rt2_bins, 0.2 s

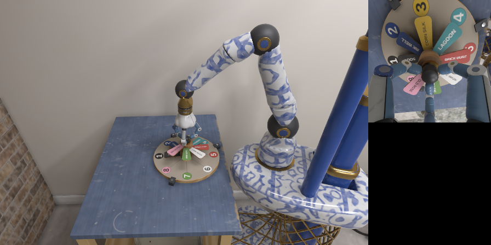R 441 41 110, 0 0 -100, -94 34 0, 35, tips 0 -25 132, 22 13 132, -22 13 132. Base. Camera 174 814 784, 27 -77 -58, -95 -32 -2

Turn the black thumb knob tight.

0 128 128 129 128 128 62 225 128 129 128 126 127 128 130 127 128 128 128 128
